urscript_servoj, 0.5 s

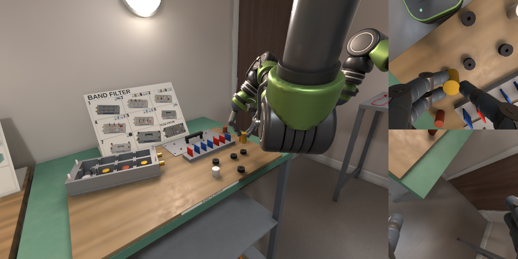R joints 5 -24 139 16 -108 25, 394 -222 185, 67 -7 -74, 62 -48 62, 126, tips 0 -75 146, 12 74 147, -12 74 147. L joints -36 11 96 -41 -108 -94, 474 20 122, 0 -1 -100, 45 89 -1, 13, tips 0 15 145, 12 -14 147, -12 -15 146. Torso joints 783. Base. Camera -43 417 404, 86 -34 -38, -39 -92 -6
servoj([0.0911, -0.4244, 2.4180, 0.2816, -1.8868, 0.4358]) # right
rq_move(0) # right
set_thumb([0.000, -0.075, 0.146]) # right
set_index([0.012, 0.074, 0.147]) # right
set_middle([-0.012, 0.074, 0.147]) # right
servoj([-0.6263, 0.1858, 1.6770, -0.7235, -1.8897, -1.6382]) # left
rq_move(229) # left
set_thumb([0.000, 0.015, 0.145]) # left
set_index([0.012, -0.014, 0.147]) # left
set_middle([-0.012, -0.015, 0.146]) # left
set_torso([0.783])
set_base([0.000, 0.000, 0.0000])

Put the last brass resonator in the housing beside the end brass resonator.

servoj([-0.3073, 0.1469, 1.7441, -0.6948, -1.7111, -1.8967]) # left
rq_move(255) # left
set_thumb([0.000, 0.006, 0.141]) # left
set_index([0.012, -0.005, 0.144]) # left
set_middle([-0.012, -0.008, 0.143]) # left
set_base([0.000, 0.000, 0.0003])
